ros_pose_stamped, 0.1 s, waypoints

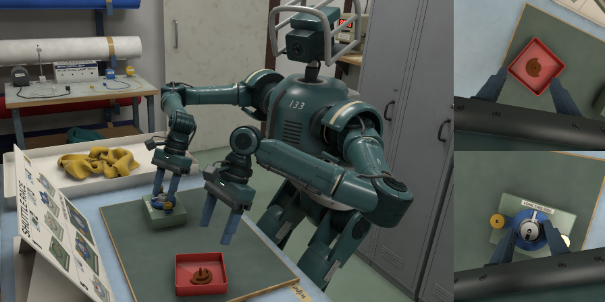R 497 -32 81, 36 17 -92, 40 -92 -2, 46. L 496 289 152, 36 5 -93, 14 -99 0, 70. Base. Camera 848 957 659, -45 -80 -39, -88 48 3
right_pose: {position: {x: 0.4972, y: -0.0316, z: 0.0811}, orientation: {x: -0.959, y: -0.197, z: -0.198, w: 0.050}}
right_gripper: {position: 0.0461}
left_pose: {position: {x: 0.4955, y: 0.2890, z: 0.1517}, orientation: {x: -0.981, y: -0.067, z: -0.184, w: 0.012}}
left_gripper: {position: 0.0702}
base: {forward: 0.0000, left: 0.0000, turn_left: 0.000}

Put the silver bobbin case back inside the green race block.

right_pose: {position: {x: 0.4972, y: -0.0316, z: 0.1311}, orientation: {x: -0.957, y: -0.204, z: -0.199, w: 0.050}}
right_gripper: {position: 0.0697}
left_pose: {position: {x: 0.4955, y: 0.2893, z: 0.1518}, orientation: {x: -0.981, y: -0.065, z: -0.185, w: 0.009}}
base: {forward: -0.0007, left: -0.0002, turn_left: 0.000}
